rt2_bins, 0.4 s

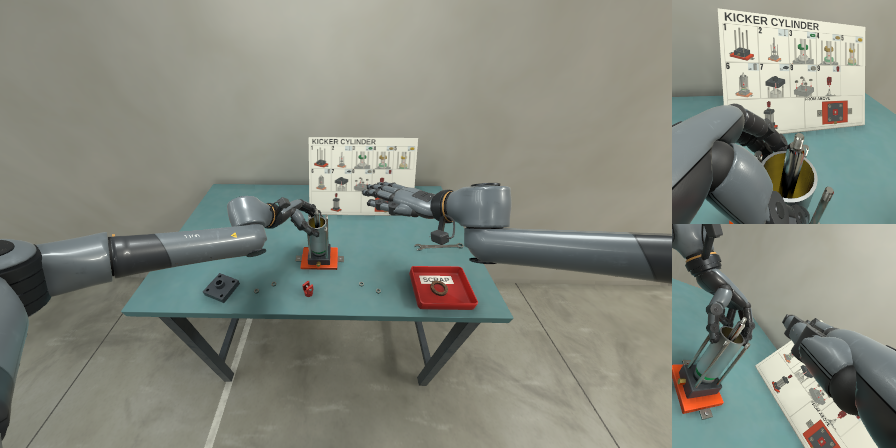R 579 -136 239, 26 23 -94, 73 59 35, 28, tips 58 103 74, 33 142 96, 6 153 101, -22 144 97. L 663 60 156, -1 -69 -72, -100 2 -1, 49, tips 16 -15 123, 27 -80 125, 6 -80 124, -14 -43 56. Base. Head 0 42. Camera 134 0 637, 74 0 -67, 0 -100 0

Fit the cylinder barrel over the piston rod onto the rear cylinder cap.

0 128 128 128 128 128 128 181 128 128 128 128 128 128 128 128 128 128 128 128 130 125 124 128 128 128 166 128 128 128 128 128 128 128 128 128 128 128 128 128 128 128 128 128
